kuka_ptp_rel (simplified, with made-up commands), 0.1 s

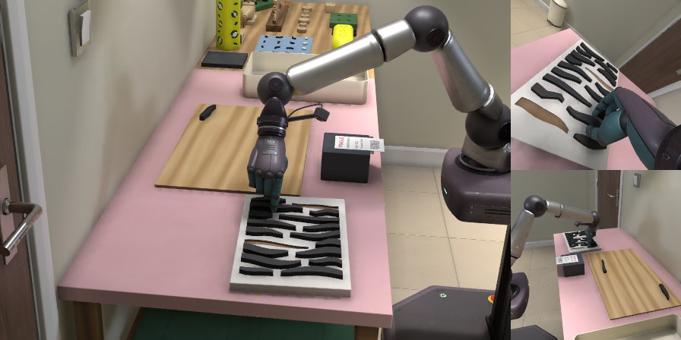R joints -34 42 -13 68 48 62 -84, 546 370 38, -1 -1 -100, 0 100 -1, 12, tips 16 27 124, 15 64 125, 7 45 63, -10 42 56, -22 42 51. Torso joints 468. Base. Camera 428 1778 774, 10 -90 -42, -99 -12 2

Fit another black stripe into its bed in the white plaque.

PTP_REL {A1 -0.22, A2 -0.54, A3 -0.34, A4 0.62, A5 0.05, A6 -0.79, A7 1.11}
GRIP(17.5)
SET_thumb({thumb_x 0.0, thumb_y -2.2, thumb_z 0.0})
SET_index({index_x -0.1, index_y 2.4, index_z 0.0})
SET_middle({middle_x 0.0, middle_y -0.5, middle_z 2.7})
SET_ring({ring_x 0.0, ring_y -0.6, ring_z 2.6})
SET_little({little_x -0.1, little_y -1.2, little_z 2.8})
